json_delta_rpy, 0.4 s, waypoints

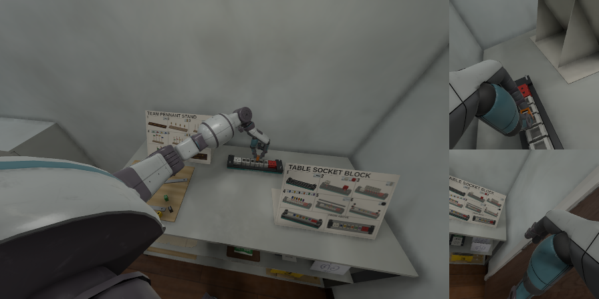R 151 -498 589, 0 0 -100, 100 0 0, 119, tips 21 -14 152, 30 130 154, 6 130 154. L 731 223 99, -21 -11 -97, -44 90 -1, 1, tips 22 -43 153, 24 -72 155, 9 -56 79. Base. Head 34 44. Camera 123 47 731, 59 40 -70, 56 -83 0

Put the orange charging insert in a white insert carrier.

{"right": {"position": {"x": 0.1, "y": -0.4, "z": -0.2}, "thumb": {"thumb_x": 0.0, "thumb_y": 0.2, "thumb_z": 0.0}, "index": {"index_x": 0.0, "index_y": -0.2, "index_z": 0.1}, "middle": {"middle_x": -0.1, "middle_y": -0.1, "middle_z": 0.0}}, "left": {"position": {"x": -0.4, "y": 0.9, "z": -7.3}, "rotation": {"roll": -0.4, "pitch": -0.3, "yaw": 1.6}, "grip": 0.00, "thumb": {"thumb_x": 2.9, "thumb_y": -13.8, "thumb_z": -4.1}, "index": {"index_x": 1.9, "index_y": 13.4, "index_z": -4.8}, "middle": {"middle_x": 0.0, "middle_y": 0.0, "middle_z": -0.1}}, "base": {"forward": 0.1, "left": -0.1, "turn_left": 0.0}}
